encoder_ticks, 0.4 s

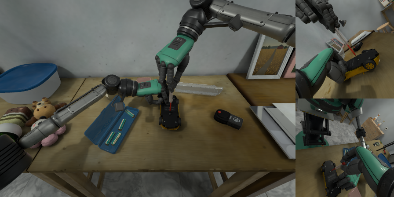R joints 117 20 -90 60 136 -99 -88, 550 -36 177, -4 1 -100, -70 71 4, 3, tips 15 39 124, 24 57 126, 6 56 125, -10 43 56, -22 42 51. L joints 69 31 -55 81 118 -48 -67, 605 -30 51, 11 -58 -81, -12 80 -59, 0, tips 21 -44 80, 17 -50 125, 6 -44 75, -10 -40 66, -22 -38 60. Torso joints 120. Base. Head 5 25. Camera 223 8 416, 74 7 -67, 8 -100 -2
3374,2270,1021,2728,3590,921,1047,3,15,39,124,24,57,126,6,56,125,-10,43,56,-22,42,51,2837,2401,1417,2965,3386,1507,1289,0,21,-44,80,17,-50,125,6,-44,75,-10,-40,66,-22,-38,60,120,0,0,2048,2101,2328

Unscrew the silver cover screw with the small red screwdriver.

3373,2269,1021,2725,3589,921,1046,0,17,46,122,22,51,124,6,53,124,-10,43,56,-22,41,51,2836,2399,1416,2961,3385,1506,1287,0,22,-44,81,16,-53,125,6,-44,75,-10,-40,67,-22,-38,60,120,0,0,2048,2099,2328
